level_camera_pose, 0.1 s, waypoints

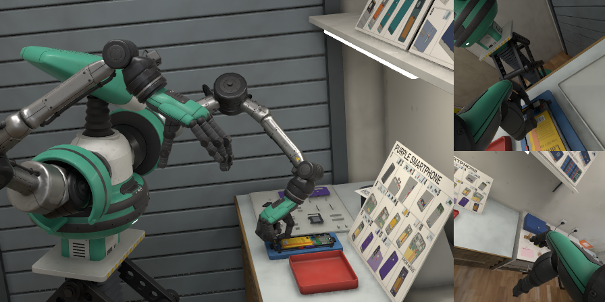R -88 349 1201, 0 100 0, 97 0 -25, 96, tips 15 -12 123, 21 106 124, 4 106 125, -13 107 122, -28 104 102. L 61 773 1808, 0 100 1, 100 0 9, 3, tips 17 -33 106, 19 -58 108, 6 -44 64, -10 -41 57, -22 -41 52. Base. Camera 1650, -2 27 96, 100 9 0
R478587550500600500597500475096t500500500i500500500m500500500r500500500l500500500 L515693702500600501600500509003t500500500i500500500m500500500r500500500l500500500 B500500500

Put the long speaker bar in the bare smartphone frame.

L515694702500600501600500509000t500496498i501504498
